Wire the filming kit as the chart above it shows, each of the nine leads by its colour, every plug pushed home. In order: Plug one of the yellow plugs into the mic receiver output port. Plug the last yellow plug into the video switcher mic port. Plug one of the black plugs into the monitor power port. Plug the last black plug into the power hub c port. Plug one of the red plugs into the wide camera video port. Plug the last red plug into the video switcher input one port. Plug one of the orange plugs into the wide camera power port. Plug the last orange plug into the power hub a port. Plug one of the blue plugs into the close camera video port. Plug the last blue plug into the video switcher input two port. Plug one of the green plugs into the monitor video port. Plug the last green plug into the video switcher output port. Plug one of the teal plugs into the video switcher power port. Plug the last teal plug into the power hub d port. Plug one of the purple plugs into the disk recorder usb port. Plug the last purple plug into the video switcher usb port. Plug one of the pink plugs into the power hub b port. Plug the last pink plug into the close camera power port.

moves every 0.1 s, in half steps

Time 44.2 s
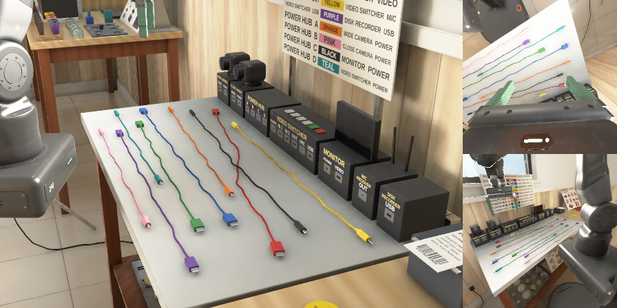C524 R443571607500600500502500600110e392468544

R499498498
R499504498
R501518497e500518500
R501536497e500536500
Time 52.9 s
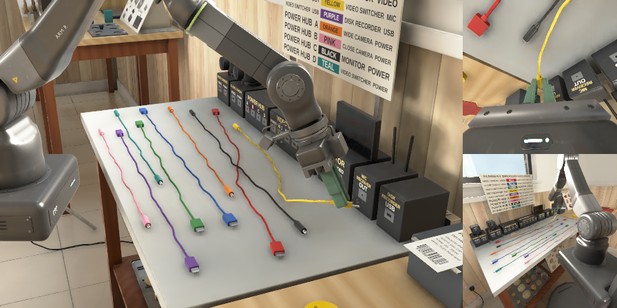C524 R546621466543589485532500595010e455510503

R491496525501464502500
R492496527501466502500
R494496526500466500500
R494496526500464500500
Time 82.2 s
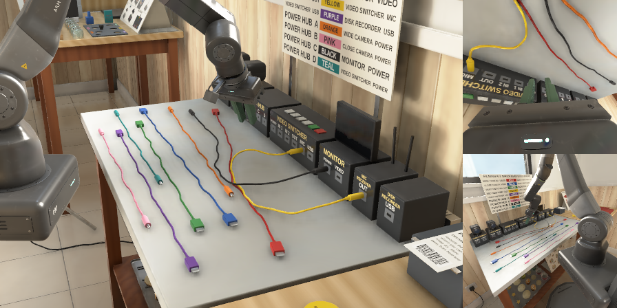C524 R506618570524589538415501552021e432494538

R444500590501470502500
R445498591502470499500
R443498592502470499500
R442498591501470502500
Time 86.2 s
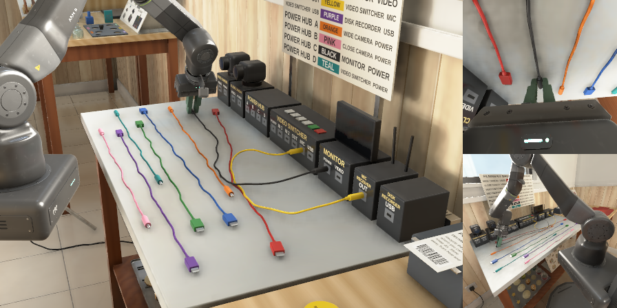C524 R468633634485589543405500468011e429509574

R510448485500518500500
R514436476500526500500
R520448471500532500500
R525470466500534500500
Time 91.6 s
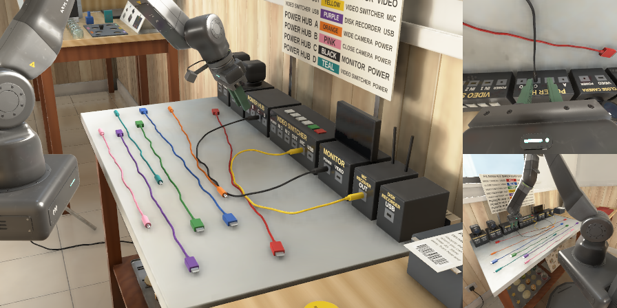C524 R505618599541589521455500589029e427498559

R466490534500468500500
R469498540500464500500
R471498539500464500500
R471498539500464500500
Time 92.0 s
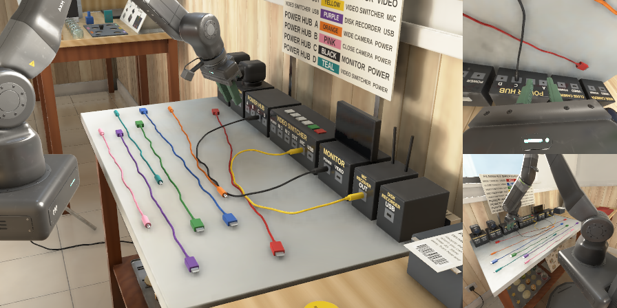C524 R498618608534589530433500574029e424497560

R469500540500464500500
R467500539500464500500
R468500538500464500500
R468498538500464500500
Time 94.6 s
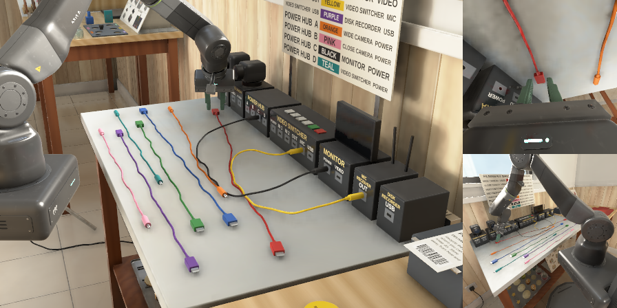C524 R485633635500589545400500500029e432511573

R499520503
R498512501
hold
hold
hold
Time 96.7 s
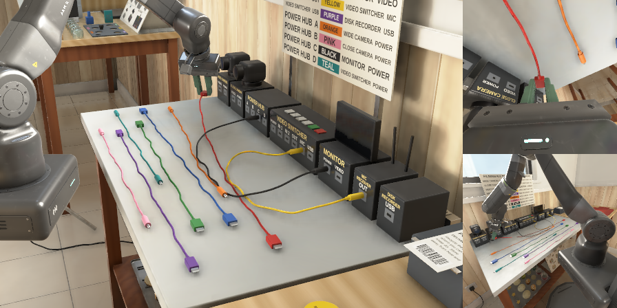C524 R477622639511592538404499529019e420503573

R493494533492536502500
R493496533494536501500
R491496534496536502500
R491496534500536500500
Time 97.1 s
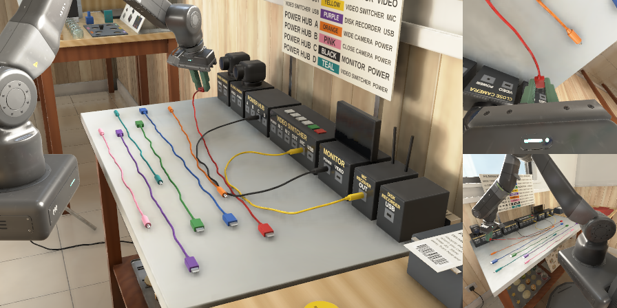C524 R476621647519594530416500554019e416505579

R490496533502536499500
R490494533505534497500
R492494532506534494500
R492498532508534493500
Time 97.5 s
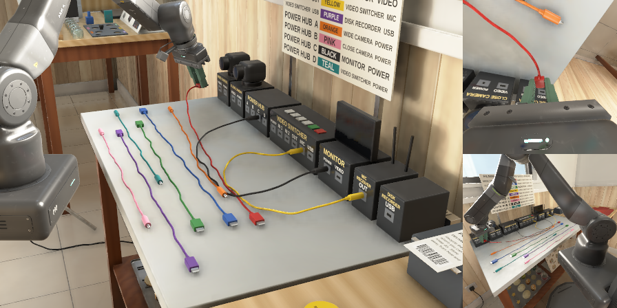C524 R474620655528592526433500574019e412508584

R497502531507536492500
R501504531507534492500
R511514528505532493500
R520522523503528494500
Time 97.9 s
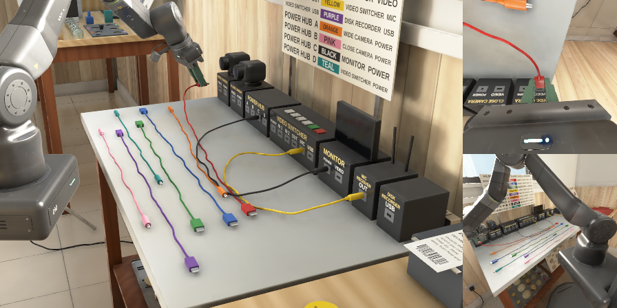C524 R475622662539590521454500589019e410513590

R522524515501520497500
R520520507500512500500
R513510502
hold
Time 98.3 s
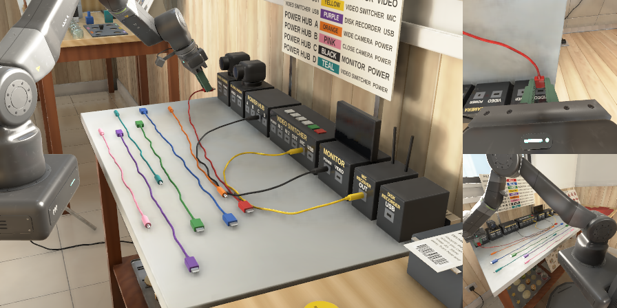C524 R479627664542589516463500593019e413519594

R499498498
hold
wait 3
R501498497
R507498501
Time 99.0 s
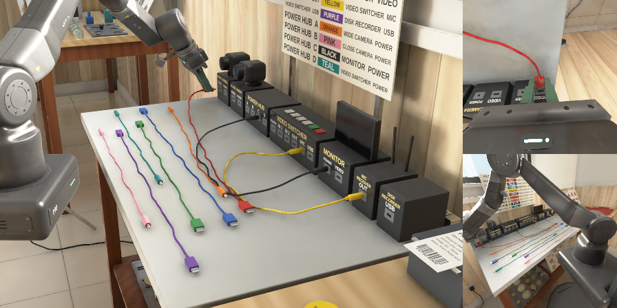C524 R479627664542589517463500593019e413519594

R514498504
R518498504
R518498504
R516498505
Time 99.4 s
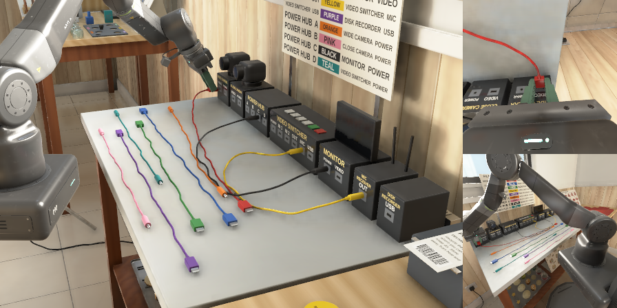C524 R483627666542589516463500593019e415521595

R517496507
R519498506
R520498507
R517498507
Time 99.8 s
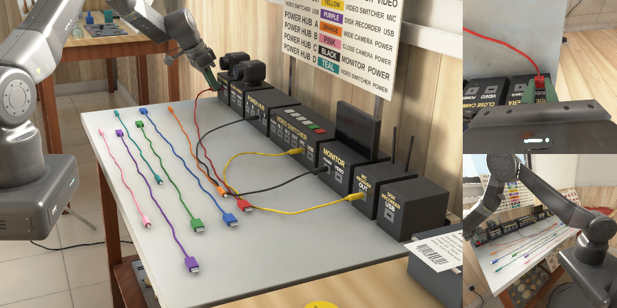C524 R485627666541590516463500593019e416523596

R511498503
R504498500
R499498498
R496498497
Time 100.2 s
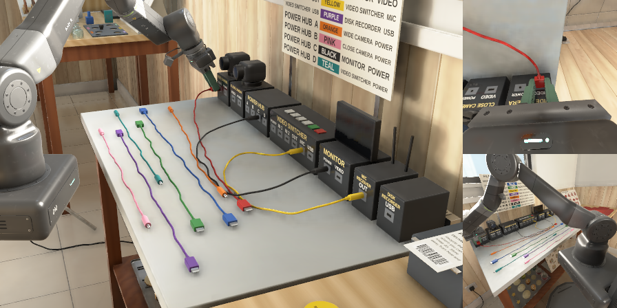C524 R485627666542589517463500593019e416522596

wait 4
R497496495
hold
hold
R497496495500502500510
R495496496500502500509
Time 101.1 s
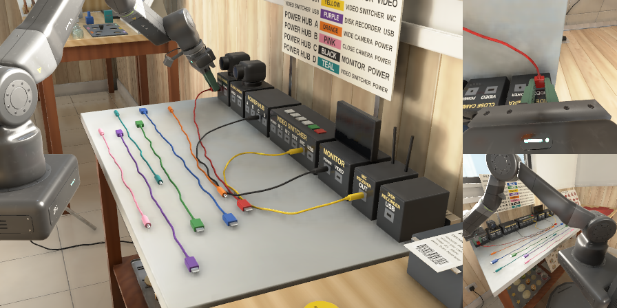C524 R485627666542589517463500593019e416522595

hold
R495496496500500500500
R499498498
hold
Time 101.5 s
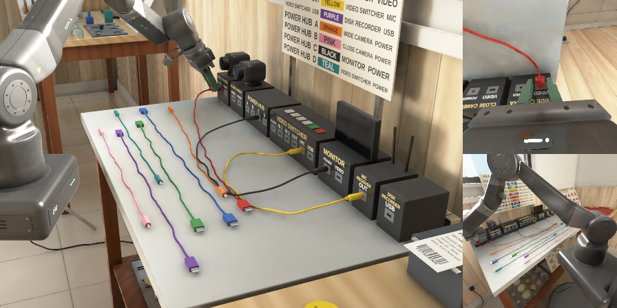C524 R484627666542589517463500593028e415521595

R496492497
R488478495
R483464482500502500500
R482454462500506500500
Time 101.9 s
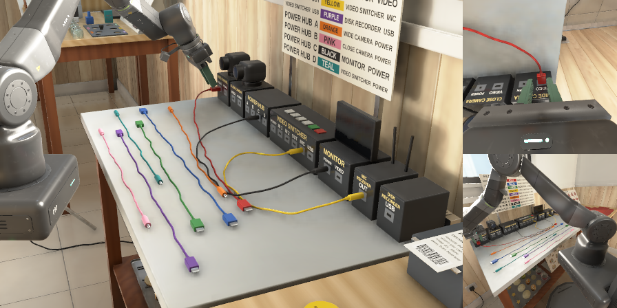C524 R482621663543589516465500594028e414518593

R489460438500512500500
R501482410500518500500
R511498396500522500500
R512500393500524500500
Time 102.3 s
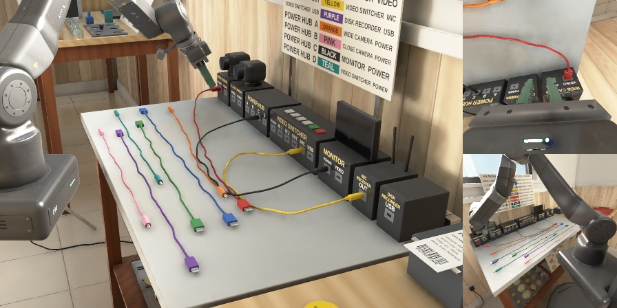C524 R483618644544589511478499598028e413508584

R510498394500524500500
R511500391498522501500
R511500391498522501500
R512500393500524500500
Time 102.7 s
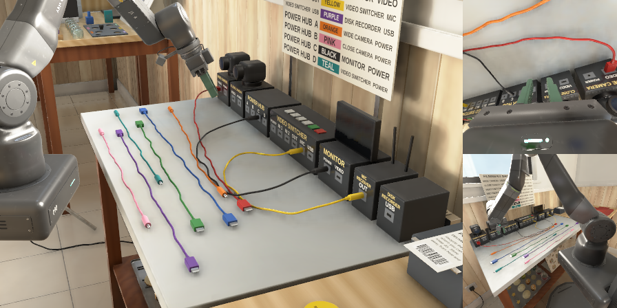C524 R486618620545589502495499600028e415501574

R512500393500524500500
R512500393500524500500
R511500391500524500500
R510498392499522498500
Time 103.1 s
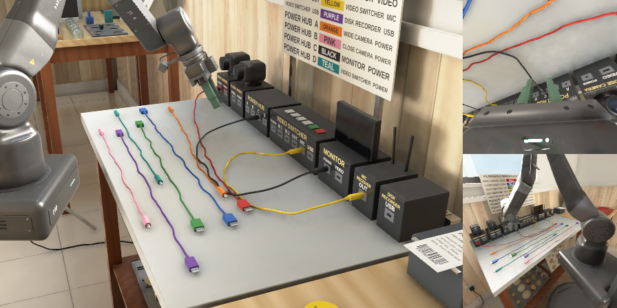C524 R489618597545589495514499599028e417496564

R510500392497522499500
R512500393498524501500
R512500393500524500500
R510498392500524500500
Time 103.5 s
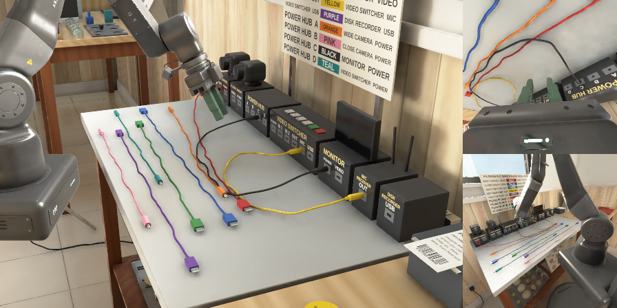C524 R492619573543589487531499595028e420493555

R510500392500522500500
R510500394500522500500
R510500394500524500500
R510500392499524498500
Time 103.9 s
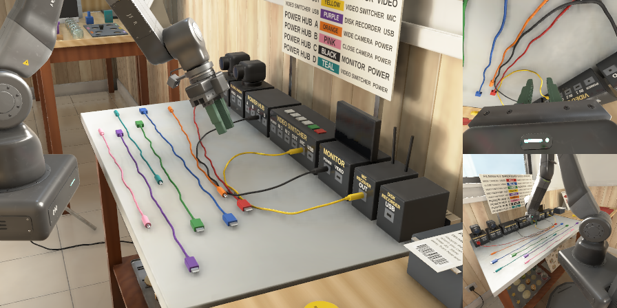C524 R494619550540589480547499588028e423491545

R510500392497524499500
R510498394498524501500
R510498394500522500500
R510500392499522498500
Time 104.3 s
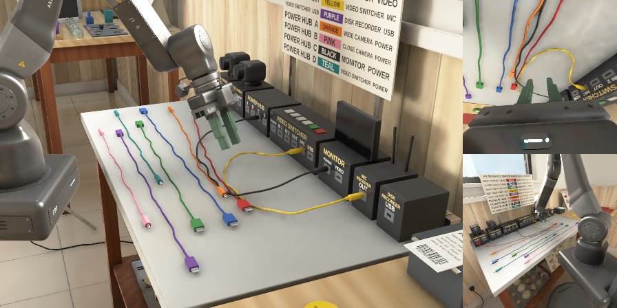C524 R497619526536589473562499579028e427490535

R510500392499524498500
R510498394500524500500
R510502401498524501500
R507510409498526501500
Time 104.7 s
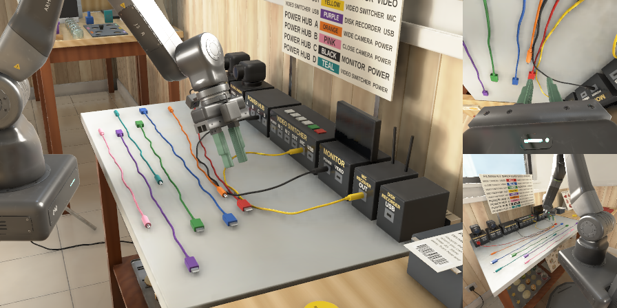C524 R499620503530589466575500566028e432491526

R506520431499530498500
R502528458499534498500
R499530482498530501500
R497524495498520501500
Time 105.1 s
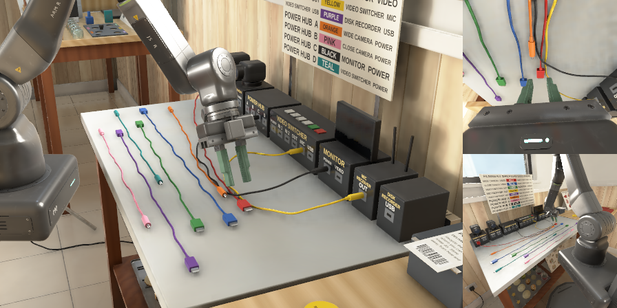C524 R500626495521589460588500547028e440496523

R497512499499510498500
hold
R498500501
hold
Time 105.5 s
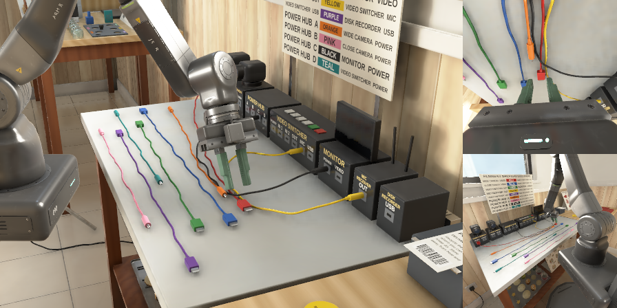C524 R500627495521589460589500545028e441497523

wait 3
R500498500
hold
R498498501
hold
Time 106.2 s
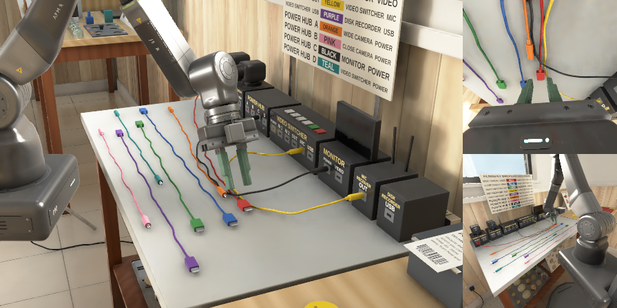C524 R500627495521589460589500545028e441497523

hold
R501508490500506500500
R506518481501510502500
R507522483501508502500
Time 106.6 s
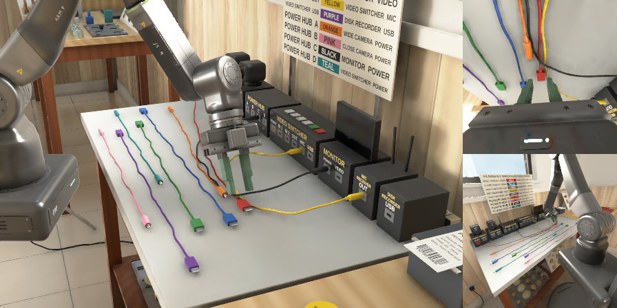C524 R501630493518589459591500541028e444499522

R503522489500504500500
R499518494
R498514496
R500512500
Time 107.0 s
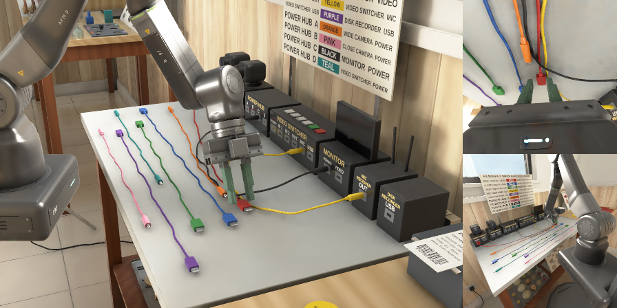C524 R502634492518589459592500540028e448502521

R498510501
R498506501
hold
hold
R497502499500500500472
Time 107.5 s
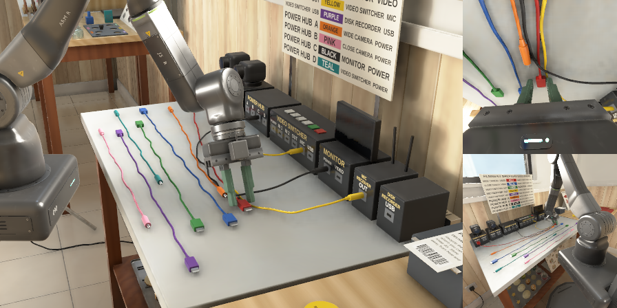C524 R502635492518589459592500540028e449503521

hold
hold
R497502499
hold
hold
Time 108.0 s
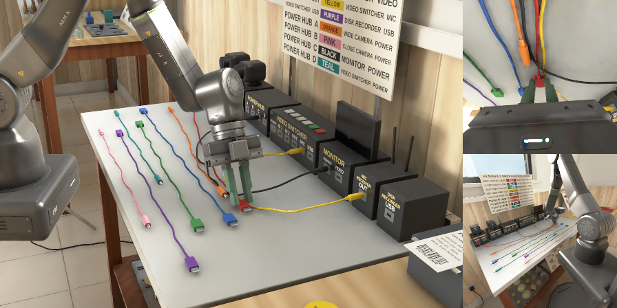C524 R502635492518589459592500540019e449503521

R497486504500496500500
R499470510500492500500
R502446524500482500500
R504434537501474502500
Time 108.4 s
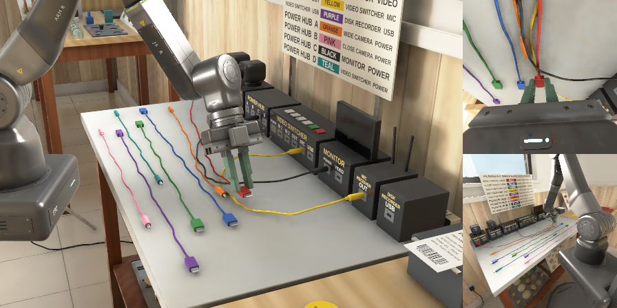C524 R502627496522589461587500549019e443498522

R506448549504470503500
R510474556506466503500
R510490560507464505500
R508494561506464506500
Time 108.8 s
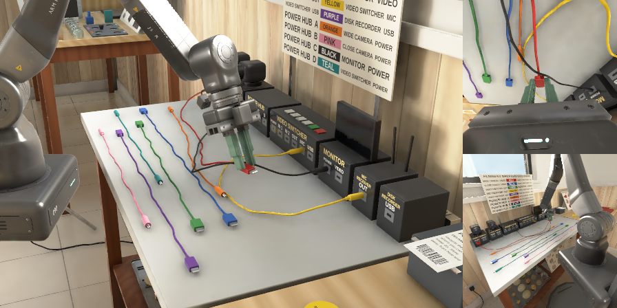C524 R504621508528592471572500570019e435493526

R508496561505464504500
R508498561505466504500
R507498562505466504500
R508496564504464503500
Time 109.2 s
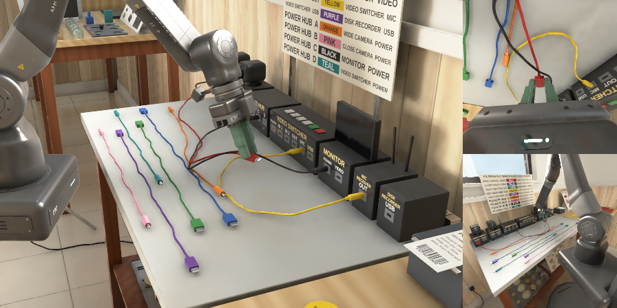C524 R507621522531593482550500586019e434493531

R508496564501464502500
R507498562501464502500
R505498563502464499500
R506496565501464497500
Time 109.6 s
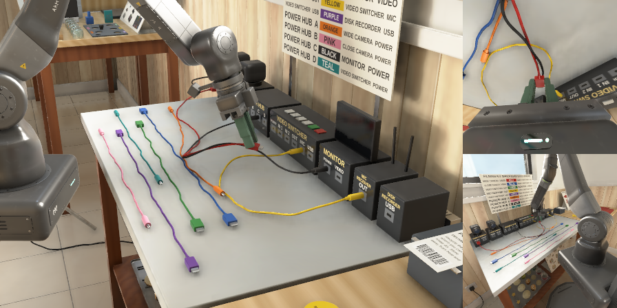C524 R508620536535593491525500597019e433493535

R507496562500464496500
R507496562499464494500
R507496562501466493500
R506496561502466492500
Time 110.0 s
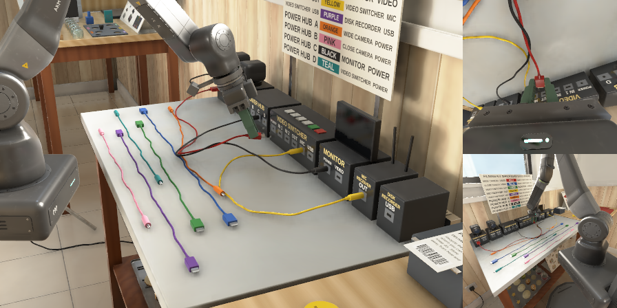C524 R510620551540592501498500600019e432494540

R508498560502464492500
R511504558501466493500
R520516549501468493500
R526526536502472495500
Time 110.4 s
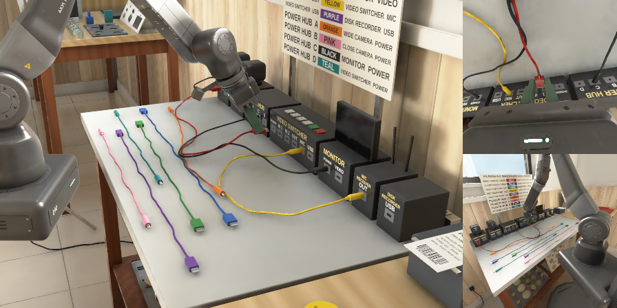C524 R514622562543589512472500596019e433496544

R526524522502478499500
R519520510500486500500
R509510504500494500500
R502502499
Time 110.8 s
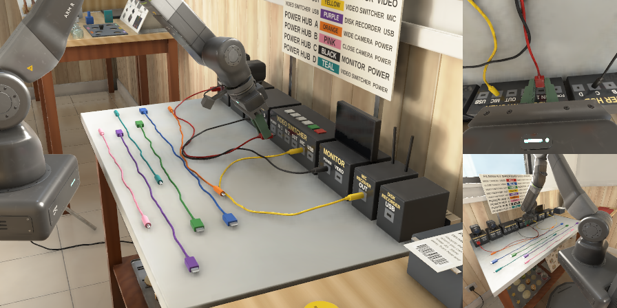C524 R518626565542589516464500593019e438500546

hold
hold
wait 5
R505498502500498500500
R512498505
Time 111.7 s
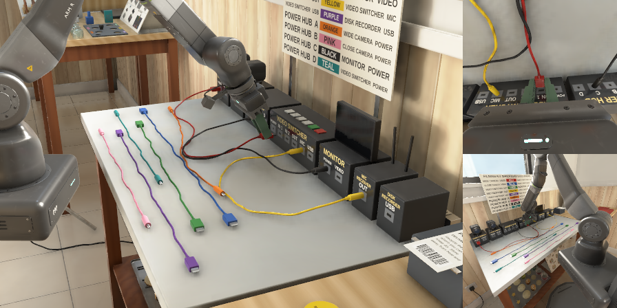C524 R518626565542589517464500593019e439500546

R515498506
R515496506
R515496506
R516498505
